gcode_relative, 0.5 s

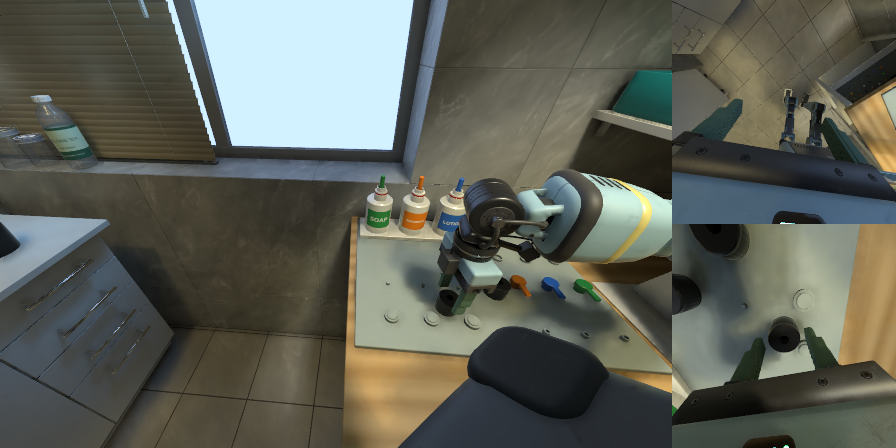R 334 -408 56, -1 1 -100, -86 50 1, 56. L 362 236 351, 0 0 -100, 0 -100 0, 110. Base. Head -33 36. Camera 209 -47 457, 68 -44 -59, -54 -84 0

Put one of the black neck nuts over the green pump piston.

T1 G91 G1 X0.3 Y0.8 Z-17.9 A-0.3 B-0.3 C0.0 S55.8
